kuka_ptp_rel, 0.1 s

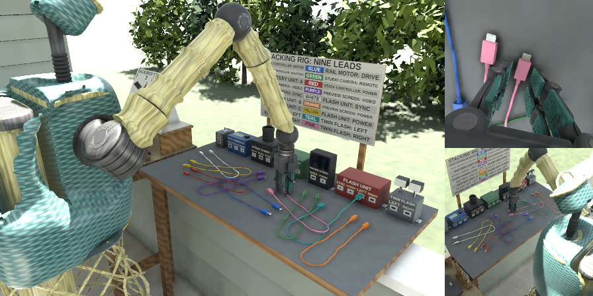R joints 129 2 -7 104 10 -26 100, 730 -303 29, 0 0 -100, 91 -42 0, 30. Torso joints 658. Base. Camera -338 -1051 739, 64 67 -38, 71 -70 -2

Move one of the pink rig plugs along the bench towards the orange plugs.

PTP_REL {A1 -0.14, A2 -0.01, A3 0.02, A4 0.00, A5 0.03, A6 0.15, A7 -0.01}
